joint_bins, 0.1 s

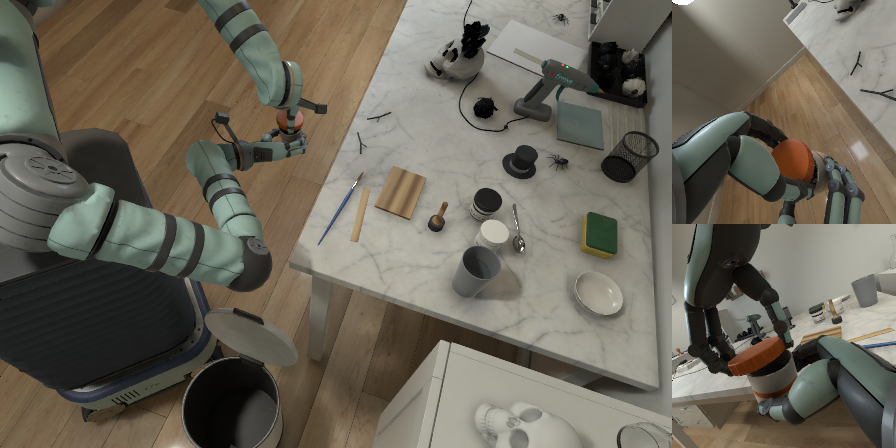R joints 59 32 -80 109 116 107 -41, 533 -17 825, 75 60 -29, 64 -77 7, 44, tips 14 12 104, 17 69 106, 3 68 107. L joints 124 12 -115 73 131 -102 172, 539 -14 872, 0 0 -100, -47 -88 0, 51, tips 13 -6 105, 18 -69 105, 3 -70 105. Torso joints 181. Camera 255 -693 1593, 29 46 -84, 90 -44 7

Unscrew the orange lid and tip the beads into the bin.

128 128 128 128 128 128 128 93 128 128 128 128 128 128 128 128 128 128 128 128 128 128 128 128 114 128 128 128 128 128 128 128 128 128 128
